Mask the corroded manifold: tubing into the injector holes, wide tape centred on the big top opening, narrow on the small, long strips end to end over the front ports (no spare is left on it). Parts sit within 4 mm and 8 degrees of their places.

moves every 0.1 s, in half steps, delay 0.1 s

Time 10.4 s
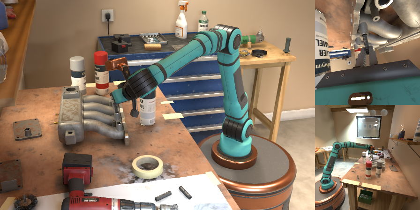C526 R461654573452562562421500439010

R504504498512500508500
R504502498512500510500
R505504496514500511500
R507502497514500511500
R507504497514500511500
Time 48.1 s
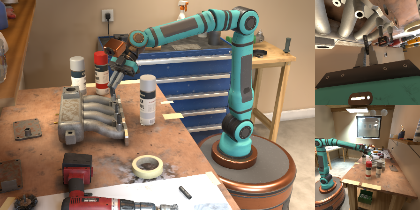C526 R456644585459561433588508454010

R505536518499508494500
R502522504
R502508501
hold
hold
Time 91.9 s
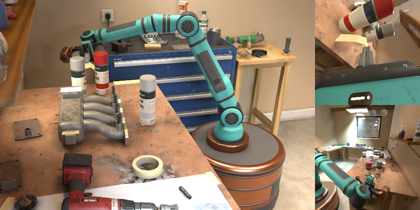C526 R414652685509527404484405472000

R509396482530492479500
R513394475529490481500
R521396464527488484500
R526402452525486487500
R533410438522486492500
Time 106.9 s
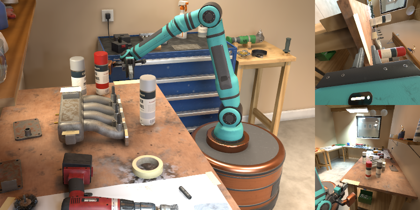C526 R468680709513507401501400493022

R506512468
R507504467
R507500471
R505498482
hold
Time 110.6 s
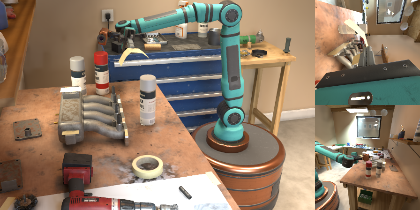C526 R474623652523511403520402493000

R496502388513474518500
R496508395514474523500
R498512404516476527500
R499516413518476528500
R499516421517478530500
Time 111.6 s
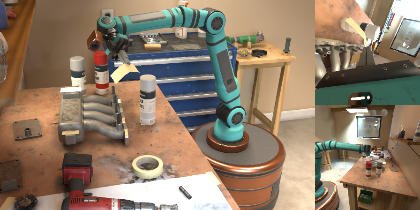C526 R472628607546548426559421485000

R500518441518478535500
R502518442518478535500
R502518442518478535500
R502518444519478534500
R502518444519478534500
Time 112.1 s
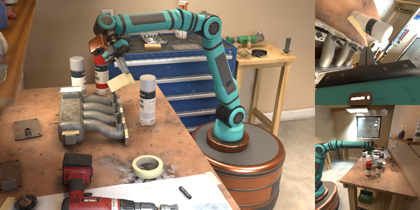C526 R471633593542570442580441488000

R504518446519478534500
R507518445521478535500
R508518443521478535500
R508518443521476535500
R510518444520476532500
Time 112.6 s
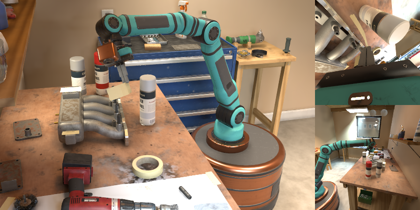C526 R472638580530587461594466496000

R510522444520476532500
R510524444520476532500
R510528444520476532500
R510540452519478529500
R507550459517482525500
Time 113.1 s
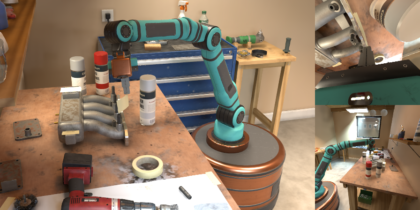C526 R474643567512597480599490511000

R506554475511488516500
R503548488
R502528501
hold
hold
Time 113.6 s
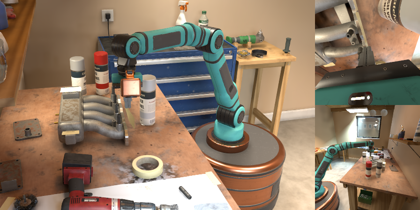C526 R475654561502599488598500519000

hold
R502498501
hold
R502498504
R501496506
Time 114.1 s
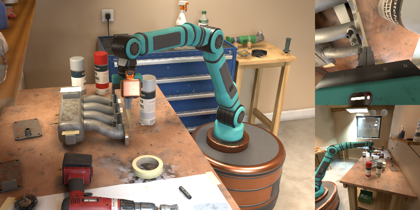C526 R475655561502599488598500519000

hold
hold
hold
hold
hold
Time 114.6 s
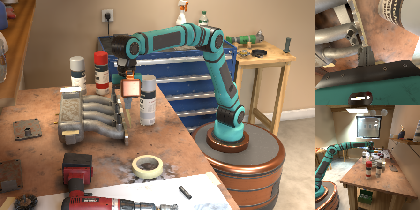C526 R475655562502599488598500519000

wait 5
R502514504
R501532503
R501548503
R501554503
R499548502
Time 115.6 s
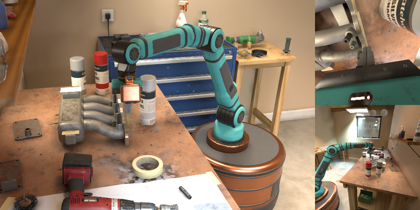C526 R474661562502599488598500519000

R496540502
R494530501
R494524501
hold
R501504503
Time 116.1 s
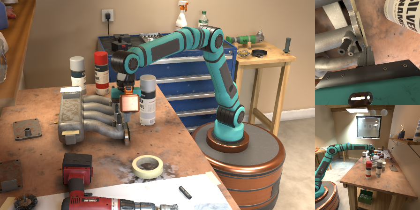C526 R473670562502599488598500519000

hold
hold
R499498502500502500500
R496498500
R493498500
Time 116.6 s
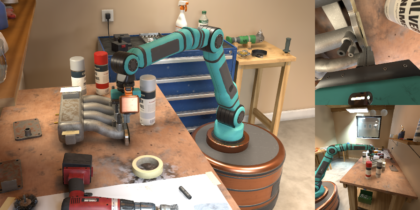C526 R473670562502599488598500518000

R494498501
hold
hold
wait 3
R501498503500500500514
hold
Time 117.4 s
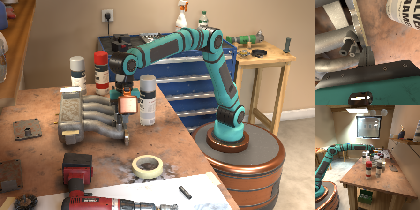C526 R472670561502599488598500518000

hold
hold
hold
hold
R503476502
R504452500
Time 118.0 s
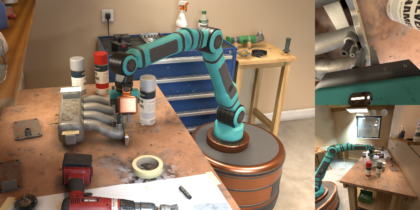C526 R472670561502599488598500518014

R507422500500504500500
R514404497499508502540
R535396494495522504540
R561394494490534505540
R588402500484544506538
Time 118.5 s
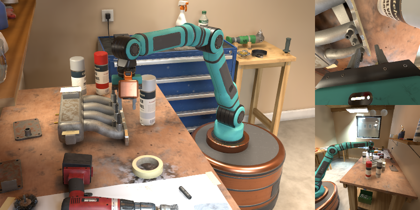C526 R475653560500599487599501510052

R603412507481548507500
R609422511478548508500
R611428512478546508500
R612430515477546507500
R611432516477546507500
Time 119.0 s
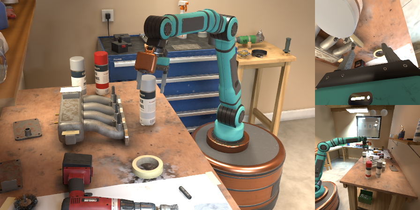C526 R498635562488596474596505474079

R605434518477542507500
R596438517478538508500
R577452514482530505500
R557464511488522504500
R532480506494512501500
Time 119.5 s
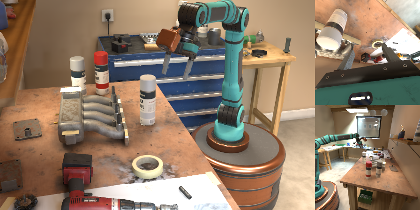C526 R519622565474590465584503445079

hold
hold
hold
hold
hold
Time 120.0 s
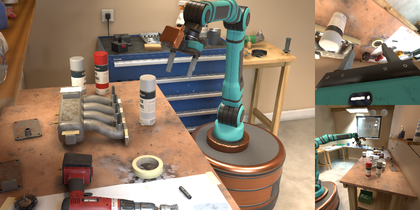C526 R522621565473589465582502442079

hold
hold
hold
hold
hold
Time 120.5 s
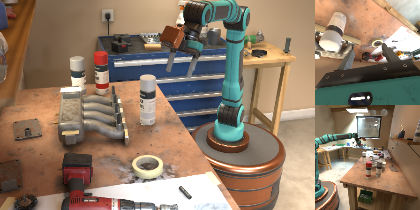C526 R522621565473589465582502443079

done
